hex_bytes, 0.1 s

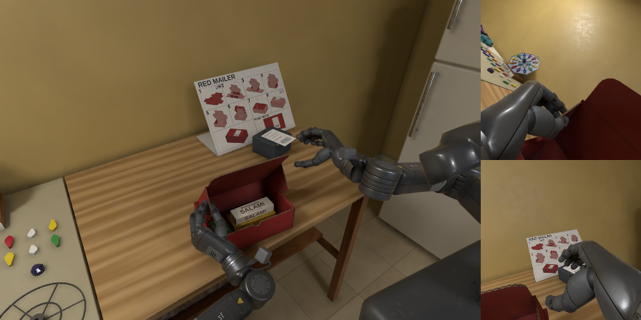R 154 428 658, -74 49 45, 19 -49 85, 66, tips 15 6 124, 21 87 125, 4 87 125, -13 87 122, -28 90 109. L -88 511 531, -10 -18 98, 94 32 16, 0, tips 15 -41 123, 21 -55 125, 3 -52 124, -12 -48 122, -28 -50 109. Base. Camera 1496, -1 57 82, 100 2 0

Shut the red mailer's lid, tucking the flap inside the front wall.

85E8507F286B76F772503800800800800800800800800800800800800800800800800800800800800800FFF800800800800800800800800800800800800800800800800800800
